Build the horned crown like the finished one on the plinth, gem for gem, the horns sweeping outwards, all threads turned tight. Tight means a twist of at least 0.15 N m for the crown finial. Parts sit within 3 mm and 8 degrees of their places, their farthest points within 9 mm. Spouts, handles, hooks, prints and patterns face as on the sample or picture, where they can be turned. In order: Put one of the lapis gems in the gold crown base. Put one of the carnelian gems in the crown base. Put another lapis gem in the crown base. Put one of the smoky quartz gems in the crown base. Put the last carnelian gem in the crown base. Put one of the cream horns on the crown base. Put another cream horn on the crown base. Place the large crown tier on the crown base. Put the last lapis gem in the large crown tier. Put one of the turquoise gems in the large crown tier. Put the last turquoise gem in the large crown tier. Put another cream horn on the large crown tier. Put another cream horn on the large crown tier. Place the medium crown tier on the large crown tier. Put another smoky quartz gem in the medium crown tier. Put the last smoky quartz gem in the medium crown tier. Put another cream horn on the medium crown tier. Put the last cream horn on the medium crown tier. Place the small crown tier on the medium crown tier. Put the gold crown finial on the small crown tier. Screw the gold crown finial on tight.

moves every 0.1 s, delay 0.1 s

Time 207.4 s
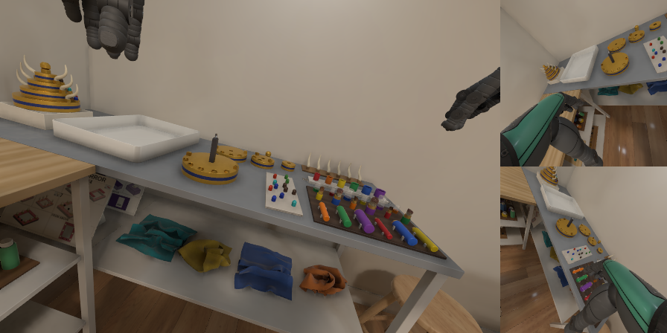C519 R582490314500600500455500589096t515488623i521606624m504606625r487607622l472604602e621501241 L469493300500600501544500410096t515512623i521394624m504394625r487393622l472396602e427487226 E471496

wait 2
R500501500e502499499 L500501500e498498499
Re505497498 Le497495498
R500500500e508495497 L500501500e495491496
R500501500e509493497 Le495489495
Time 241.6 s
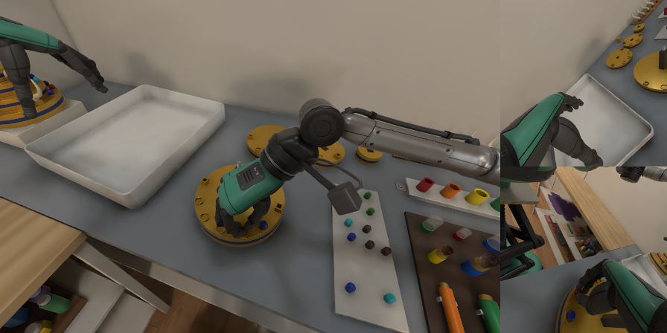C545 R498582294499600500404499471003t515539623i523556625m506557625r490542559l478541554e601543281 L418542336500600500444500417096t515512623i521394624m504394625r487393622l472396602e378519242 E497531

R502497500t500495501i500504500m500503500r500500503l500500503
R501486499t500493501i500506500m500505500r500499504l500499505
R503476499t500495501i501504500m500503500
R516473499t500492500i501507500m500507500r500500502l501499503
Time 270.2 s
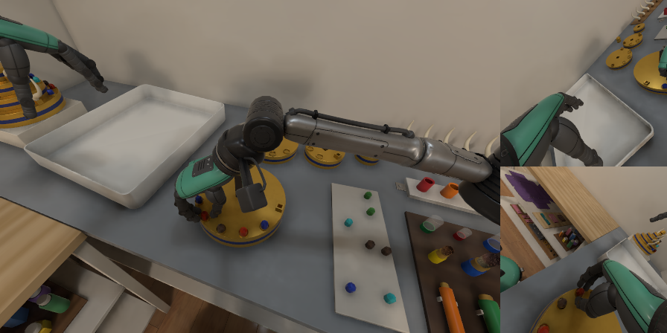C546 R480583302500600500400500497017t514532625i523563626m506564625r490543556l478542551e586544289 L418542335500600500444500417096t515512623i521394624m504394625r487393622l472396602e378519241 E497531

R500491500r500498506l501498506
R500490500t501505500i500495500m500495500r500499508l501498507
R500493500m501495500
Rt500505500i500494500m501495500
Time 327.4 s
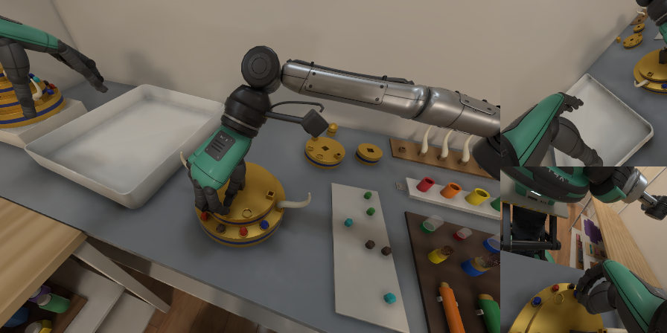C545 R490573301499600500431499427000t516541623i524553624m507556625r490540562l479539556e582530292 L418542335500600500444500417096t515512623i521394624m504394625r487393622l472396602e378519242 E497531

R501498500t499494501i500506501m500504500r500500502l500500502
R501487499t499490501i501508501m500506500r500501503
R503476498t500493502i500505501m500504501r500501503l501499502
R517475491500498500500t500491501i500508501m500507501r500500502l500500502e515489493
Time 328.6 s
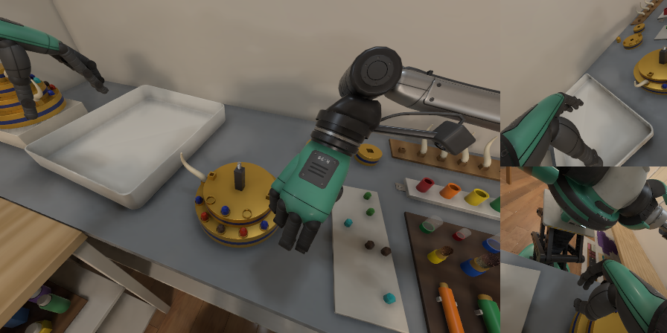C545 R527570284499600501442500418024t515527624i524566626m507566626r490540566l479539560e613530271 L418542336500600500444500417096t515512623i521394624m504394625r487393622l472396602e378519241 E497531

R551512476499494500500e531503454
R551513477499495500500
R550515476499495499500
R547519478499495499500
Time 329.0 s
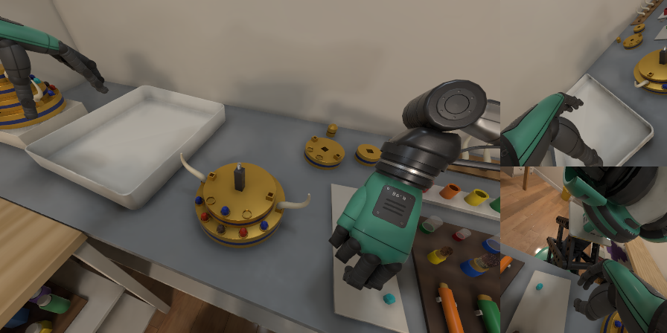C545 R547576275499600500448500414024t515527624i524566626m507566626r490540566l479539560e625531251 L418542336500600500444500417096t515512623i521394624m504394625r487393622l472396602e378520242 E497531

R540521481499495499500
R527522488
R513520494500498499500
R504513498
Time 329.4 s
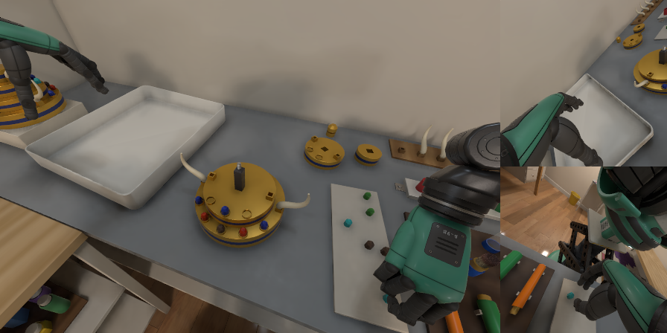C545 R559584270499600500452500412024t515527624i524566626m507566626r490540566l479539560e628531239 L418542336500600500444500417096t515512623i521394624m504394625r487393622l472396602e378520242 E497531

hold
R500500500
hold
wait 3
R500505500
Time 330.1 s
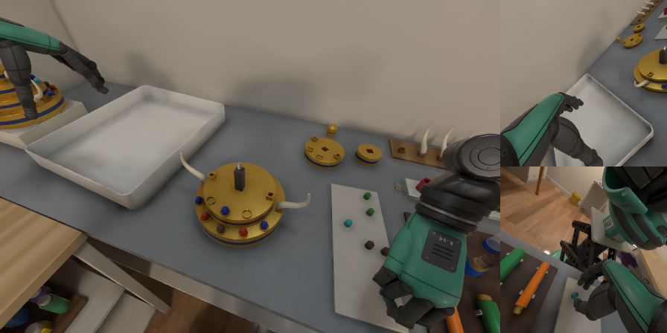C545 R559586270500600500453500412024t515527624i524566626m507566626r490540566l479539560e628531239 L418542336500600500444500417096t515512623i521394624m504394625r487393622l472396602e378520241 E497531

R500511500t500503500i500496500m500496500
R500514500t500506500i500494500m500494500
R500512500i500493500m500494500
R500507500t500505500i500493500m500494500
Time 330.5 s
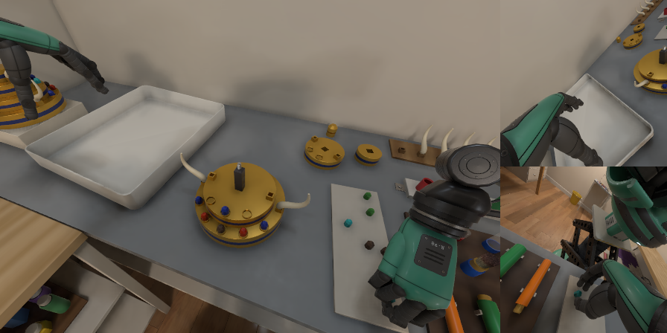C545 R559590270500600500453500412016t515531624i524562626m507562626r490540566l479539560e628532239 L418542336500600500444500417096t515512623i521394624m504394625r487393622l472396602e378520241 E497531

Rt500504500i500493499m500494499
Rt500504500i500493499m500494499
R500500499t500500499i500494500m500499500
Rt500504498i499499499m499498499
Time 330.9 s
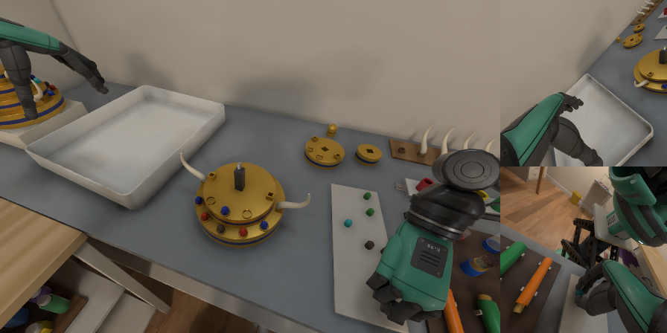C545 R559591270500600500453500412007t515534625i524555626m507556626r490540566l479539560e628532239 L418542336500600500444500417096t515512623i521394624m504394625r487393622l472396602e378520242 E497531

R500500500t501509497i499498498m499497498r500500499l500501498
Rt501512497i499497498m499495498r500500497l501500497
Rt501509498i499497499m500496498l501501497
Rt501507498i499496499r500500497l501501497
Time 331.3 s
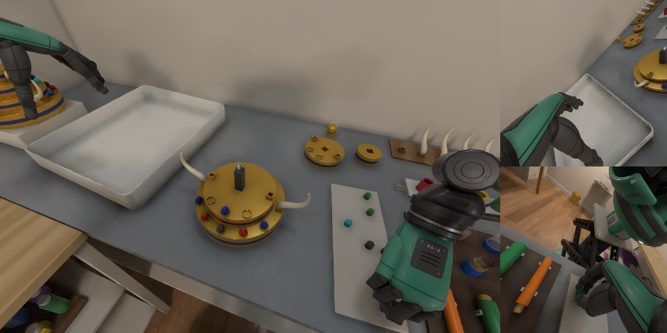C545 R559591270500600500453500412005t515536624i524556626m506556626r490540563l479539557e628532239 L418542336500600500444500417096t515512623i521394624m504394625r487393622l472396602e378520241 E497531

R500495500i499495498r500500497
R500487500t500507498i499495498l500500498
R495476502t500508498r500500497l500500498
R487465507l500500498
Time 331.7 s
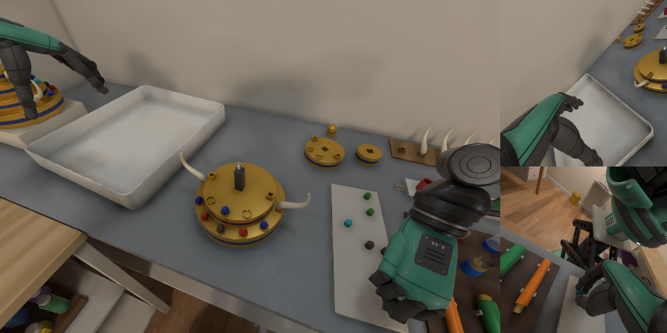C545 R559588270500600500453500412005t515535624i524555625m506556625r490540561l479540555e628532239 L418542336500600500444500417096t515512623i521394624m504394625r487393622l472396602e378520241 E497531

R475464513r500501497l500501498
R463472520t501510497m500495498l500501498e484498547
R454482524t501511496i499495498e477499556
R450487526r499501498l500501498e471498557
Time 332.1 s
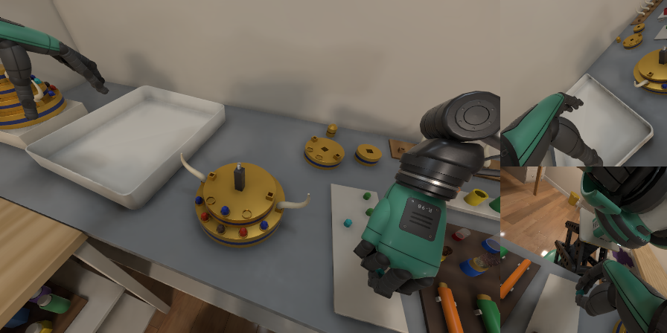C545 R545575277500600500453500412005t515536624i524555625m506556625r491541557l479541552e622531256 L418542336500600500444500417096t515512623i521394624m504394625r487393622l472396602e378520242 E497531

R449489526t501510497
R449489526500500501500i498494498m499494497r499501499
R451489525
R455490523e462495536
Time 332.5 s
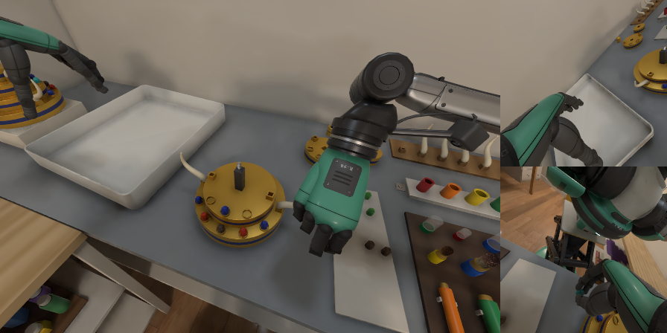C545 R527570286500600499453499412005t515536624i524555625m506556625r490542556l478542551e611530272 L418542335500600500444500417096t515512623i521394624m504394625r487393622l472396602e378519241 E497531

R460492521
R465493519
R466496518
R462501520
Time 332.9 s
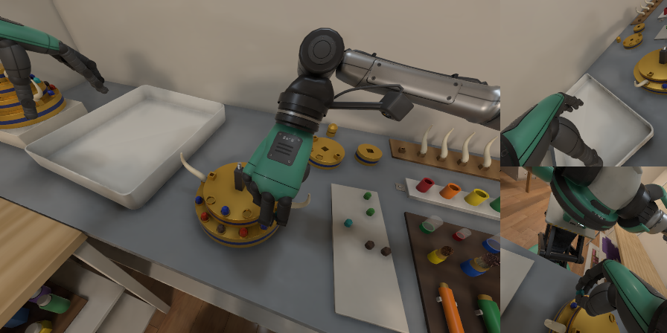C545 R509567295500600499453499412005t515536624i524555625m506556625r490542556l478542551e593529287 L418542336500600500444500417096t515512623i521394624m504394625r487393622l472396602e378520241 E497531

R466508517e468500516
R479514511
R493514504
hold
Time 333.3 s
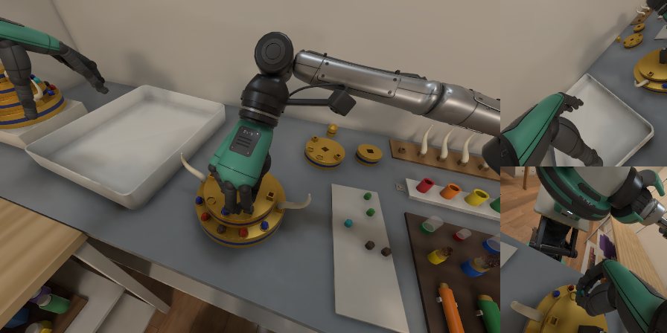C545 R500571300500600499453499412005t515536624i524555625m506556625r490542556l478542551e584530292 L418543336500600500444500417096t515512623i521394624m504394625r487393622l472396602e378520241 E497531

R500502500
hold
hold
hold
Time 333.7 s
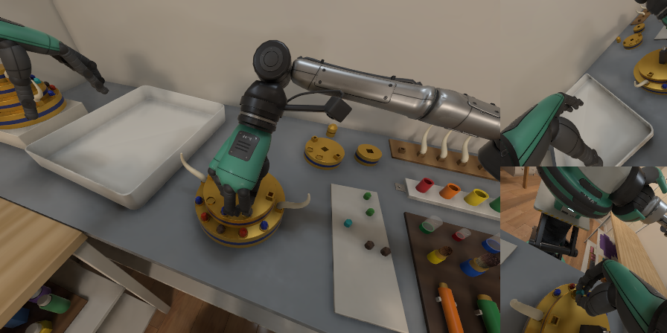C545 R500572300499600500453499412005t515536624i524555625m506556625r490542556l478542551e584531292 L418543336500600500444500417096t515512623i521394624m504394625r487393622l472396602e378520241 E497531

hold
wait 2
R501503499
R502506499
R501507499
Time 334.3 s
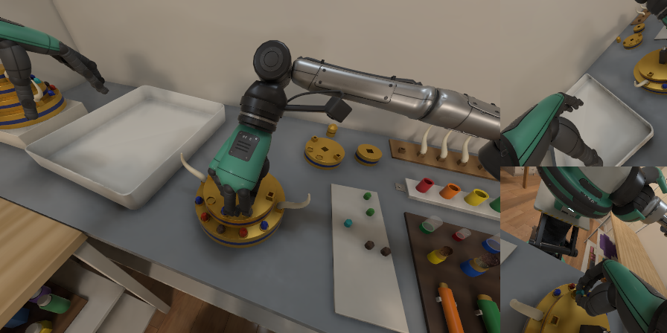C545 R500573300499600500453499412005t515536624i524555625m506556625r490542556l478542551e584531291 L418543336500600500444500417096t515512623i521394624m504394625r487393622l472396602e378520241 E497531

R501506500t500510497m500495498r500501500
R500506500
R500505500t500508498i499495499m500496499
Rt500503499i500499499m500499499
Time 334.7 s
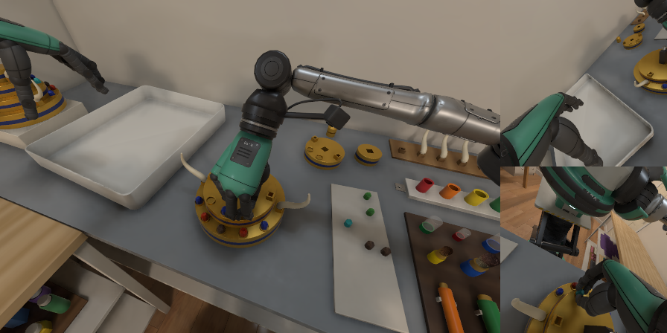C545 R500575300499600499453499412005t515536624i524555625m506556625r490543556l478542551e584532291 L418542336500600500444500417096t515512623i521394624m504394625r487393622l472396602e378520241 E497531

R500501500t501500500i500501500m500501500r500499500
R500500500t501499500i500502500m500502500
Rt500498500i500502500m500502500
Rt500498500i500503500m500503500
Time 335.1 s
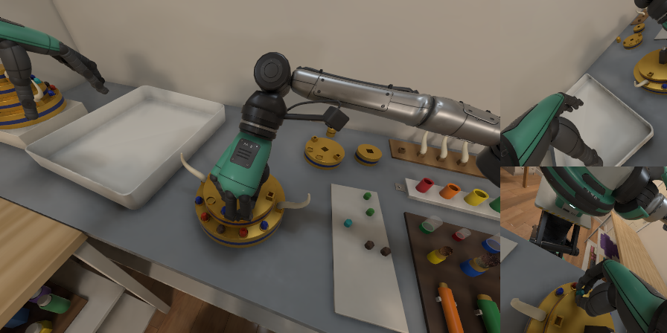C545 R500575300499600499453499412008t515534624i524556626m506557625r490542556l478542551e584532291 L418543336500600500444500417096t515512623i521394624m504394625r487393622l472396602e378520241 E497531

Rt500496500i500504500m500505501
Rt500498500m500505501
Ri500503500r500500501l500500501
Ri500502500r500500503l501498503
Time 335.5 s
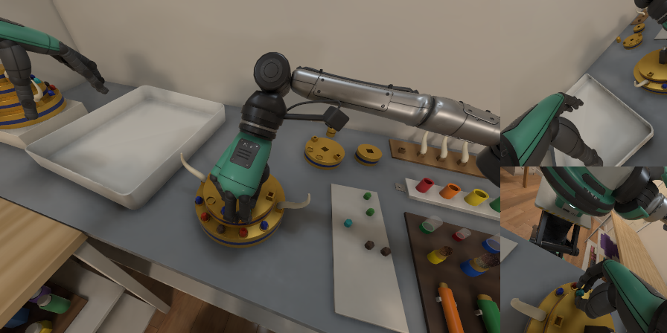C545 R500575300499600500453499412015t515531624i524560625m506562626r490542556l478542551e584532291 L418542336500600500444500417096t515512623i521394624m504394625r487393622l472396602e378520241 E497531

R500497500r500499504l501498505
R500492500r500499507l501497504
R500490500t500505500i500496500m501495500r500499507l500499506
R500492500t500505499i500498499m500497499
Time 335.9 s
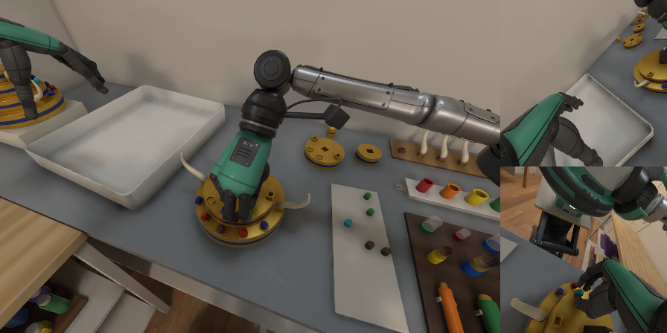C545 R500574300499600499453499412016t515531624i524562625m506563626r490541561l479539555e584532291 L418542336500600500444500417096t515512623i521394624m504394625r487393622l472396602e378520241 E497531

Rt500502500i500498500m500498500
R500499500t500504500i500496500m500496500
R500502500t500502499i500498500m500498499
R500504500t500501500m500498500
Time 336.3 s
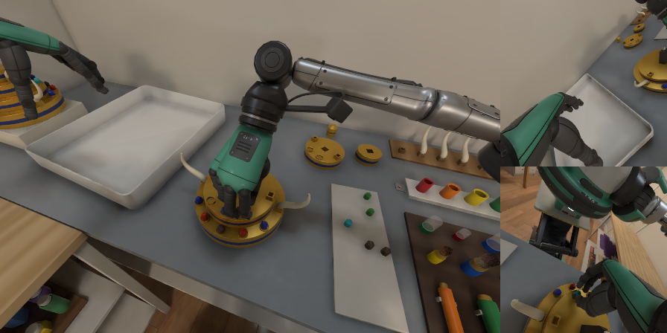C545 R500572300499600500453499412007t515536624i524558625m506558626r490540566l478539559e584531291 L418542336500600500444500417096t515512623i521394624m504394625r487393622l472396602e378520241 E497531

R500506500t501500500i500499500m500499500
R501509500t500504499i499497499m500497499r500500499l501500499
R501506500t500504499i499498500m500498499
R501499500t500500499i500502500m500502500l501500500e501496500
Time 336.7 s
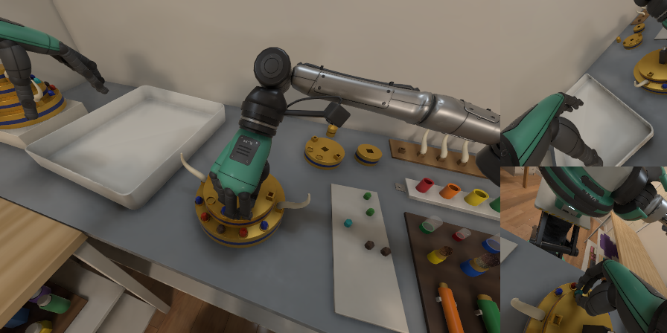C545 R500575300499600500453499412005t515536624i524556625m506556625r490540565l479539559e584533291 L418542336500600500444500417096t515512623i521394624m504394625r487393622l472396602e378520242 E497531

R500489500t500496500i500505500m500505500r500500501l500500501
R501478500t500495500i500506500m500506500
R508468499t500494501i500506500m500506500
R521462500t500494501i500506501m500506501
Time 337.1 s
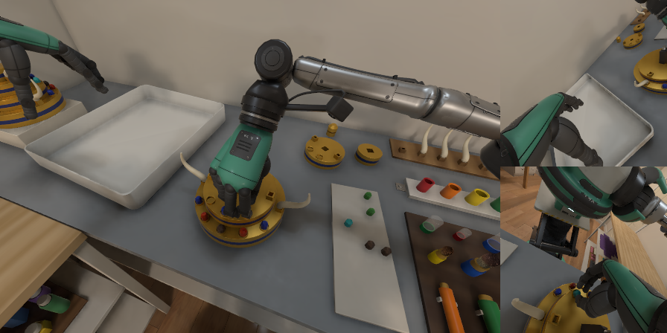C545 R500569300499600499453499412014t515533624i523561625m506561625r490540566l479539559e585529291 L418542335500600500444500417096t515512623i521394624m504394625r487393622l472396602e378519241 E497531

R535464501i500504500e524485488
R546471503t500497500m500502500e531488483
R552482504e534494479
R555492504e535500476
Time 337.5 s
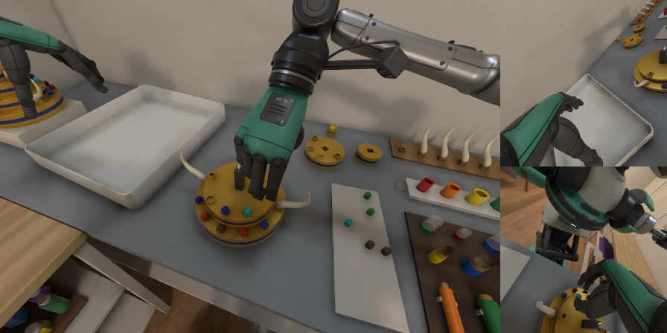C545 R513557301499600500453500412023t515528625i523566625m506566626r490540566l479539560e593524287 L418542335500600500444500417096t515512623i521394624m504394625r487393622l472396602e378519241 E497531

R553502503
R549512503
R542517503
R535520502
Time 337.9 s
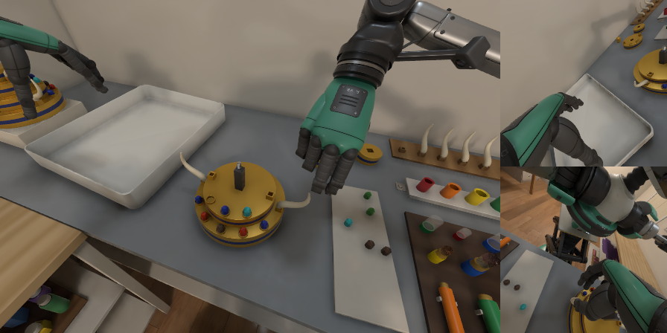C545 R534556303499600500453499412024t515527624i524566625m506566625r490540566l479539560e606526277 L418542335500600500444500417096t515512623i521394624m504394625r487393622l472396602e378519241 E497531

R530525501
R531533501e515508482
R529540502e513508483
R522545501
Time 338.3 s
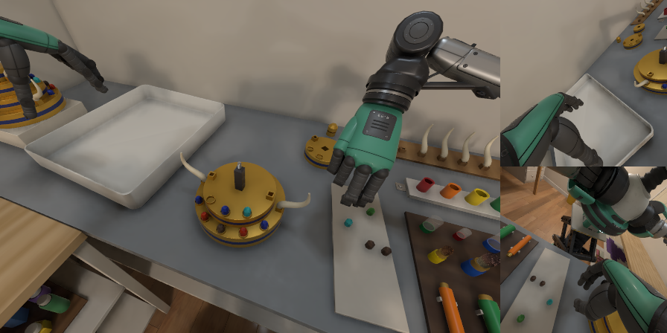C545 R547567303499600500453499412024t515527624i524566625m506566625r490540566l479539560e613530270 L418542335500600500444500417096t515512623i521394624m504394625r487393622l472396602e378519241 E497531

R512542500
R505532500
R501519501
hold
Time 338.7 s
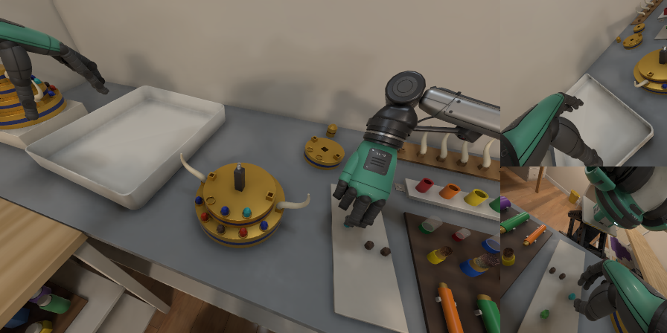C545 R553584304499600500453499412024t515527624i524566625m506566625r490540566l479539560e616535266 L418543336500600500444500417096t515512623i521394624m504394625r487393622l472396602e378520241 E497531

hold
hold
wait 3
R500500499
hold
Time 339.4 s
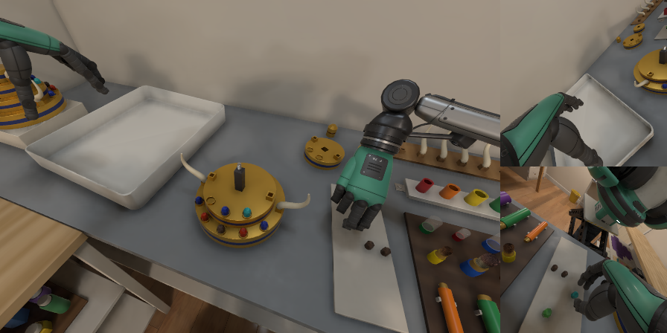C545 R553586304499600500453500412024t515527624i524566625m506566625r490540566l479539560e616535266 L418543336500600500444500417096t515512623i521394624m504394625r487393622l472396602e378520242 E497531

hold
hold
R500505500
R500511500t500503500i500498500m500498500
R500514500t500505500i500496500m500495500
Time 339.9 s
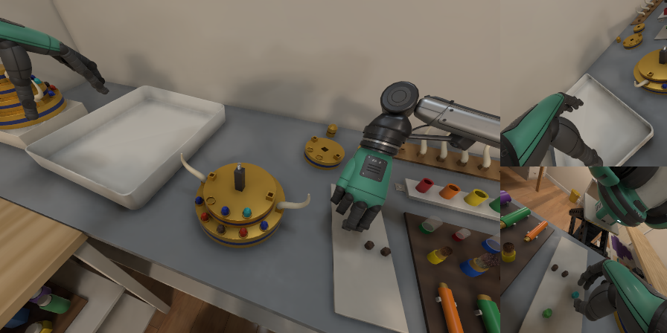C545 R553588304499600500453499412023t515528624i523566625m506566625r490540566l479539560e616536266 L418543336500600500444500417096t515512623i521394624m504394625r487393622l472396602e378520242 E497531

R500512500t500505500i500496500
R500507500t500505500i500496500m500495500
Rt500504500i500496500m500495500
Rt500504500i500496500m500495500
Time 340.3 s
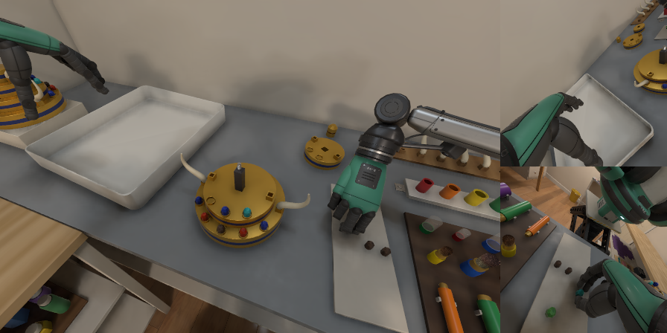C545 R553591304499600500453499412012t515534624i524561625m506559625r490540566l479539560e616537266 L418543336500600500444500417096t515512623i521394624m504394625r487393622l472396602e378520241 E497531

Rt500504500i500495500m500495500
Rt500499500i500495500m500500499
Rt500499500i500495500
Rt500506498i500499499m500497498
